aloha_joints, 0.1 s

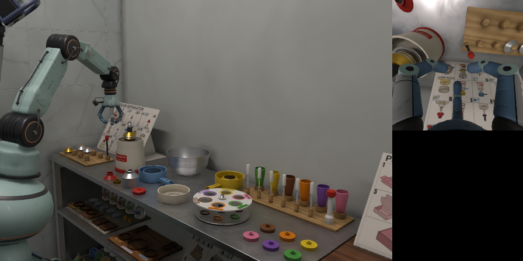R joints -25 22 86 -5 63 -37, 470 213 205, 0 -1 -100, 43 90 -1, 40, tips 0 -28 133, 24 14 132, -24 14 133. Torso joints 214. Base. Camera -517 -1433 567, 68 71 -20, 72 -69 1
[-0.432, 0.379, 1.500, -0.093, 1.107, -0.654, 0.28, 0.000, -0.028, 0.133, 0.024, 0.014, 0.132, -0.024, 0.014, 0.133, 0.214, 0.000, 0.000, 0.000]

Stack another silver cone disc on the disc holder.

[-0.508, 0.448, 1.469, -0.095, 1.071, -0.591, 0.28, 0.000, -0.028, 0.133, 0.024, 0.014, 0.133, -0.024, 0.014, 0.133, 0.214, 0.000, 0.000, 0.000]
